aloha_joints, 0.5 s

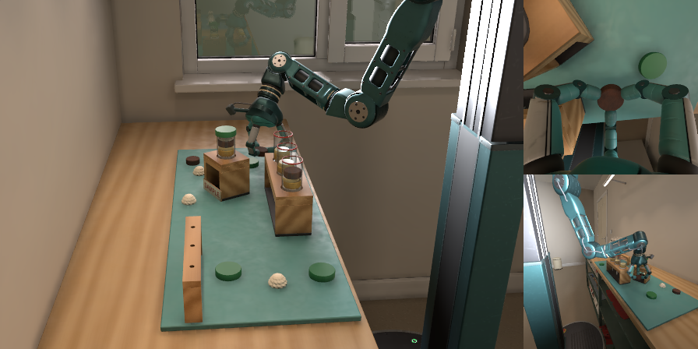R joints 42 16 97 43 -106 97, 426 -207 85, 9 -5 -100, -58 -81 -1, 33, tips 0 -24 136, 22 12 136, -21 12 136. Torso joints 772. Base. Camera 599 1333 703, -10 -91 -40, -99 11 0
[0.725, 0.274, 1.688, 0.750, -1.855, 1.692, 0.22, 0.000, -0.024, 0.136, 0.022, 0.012, 0.136, -0.021, 0.012, 0.136, 0.772, 0.000, 0.000, 0.000]

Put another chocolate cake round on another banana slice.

[0.610, 0.245, 2.064, 0.634, -1.908, 2.155, 0.12, 0.000, -0.021, 0.134, 0.017, 0.010, 0.134, -0.017, 0.010, 0.134, 0.772, 0.000, 0.000, 0.000]
